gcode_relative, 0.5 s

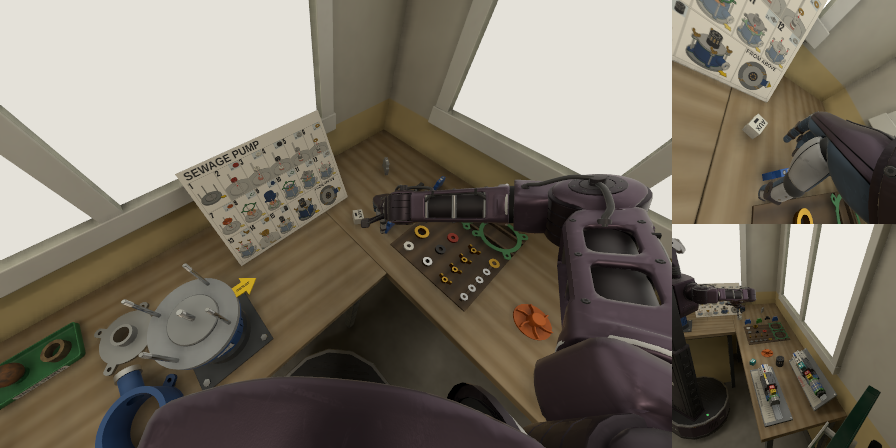R 528 -85 103, 1 -7 -100, 97 23 0, 43, tips 12 1 105, 13 77 106, 5 37 62, -8 34 55, -18 33 50. Base. Camera 122 4 665, 56 5 -83, 8 -100 0

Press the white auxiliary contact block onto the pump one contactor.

G91 G1 X54.7 Y47.7 Z-38.0 A3.0 B0.6 C-0.4 S43.2
